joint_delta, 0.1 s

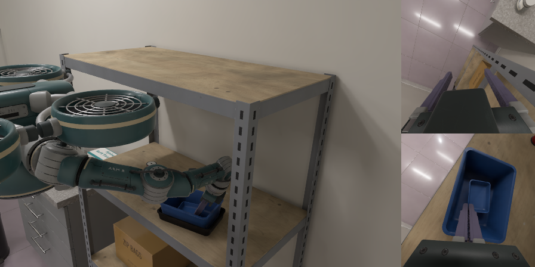R joints 66 47 -56 43 94 -95 56, 398 -310 53, -3 46 -89, 90 40 18, 2. L joints 18 76 -32 133 -108 90 -10, 227 277 33, 0 0 -100, 85 52 0, 80. Torso joints 807. Camera -254 -924 699, 68 63 -37, 69 -72 2

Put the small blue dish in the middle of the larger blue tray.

R490483499468493517476499
